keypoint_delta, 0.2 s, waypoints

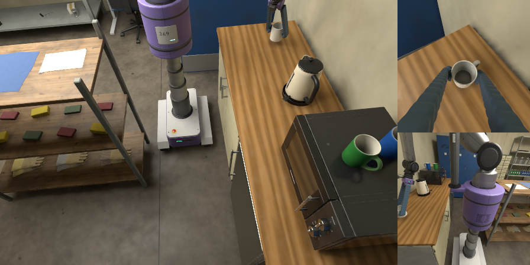R 468 942 1421, 28 88 38, 80 0 -60, 82. Camera 1933, -4 83 56, 100 5 0

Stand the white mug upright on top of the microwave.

R499451481510501493493501503
